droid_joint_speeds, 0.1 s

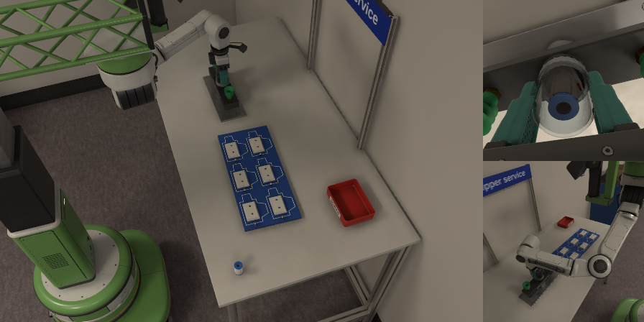R joints -96 55 72 83 -53 -101 -156, 653 400 113, 0 0 -100, -5 -100 0, 52. Torso joints 552. Base. Camera 395 -985 1348, 14 60 -79, 96 -27 -4

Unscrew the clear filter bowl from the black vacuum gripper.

[0.00, 0.00, 0.00, -0.01, 0.01, 0.00, -0.04, 0.30, 0.002, 0.000, 0.000, 0.00]
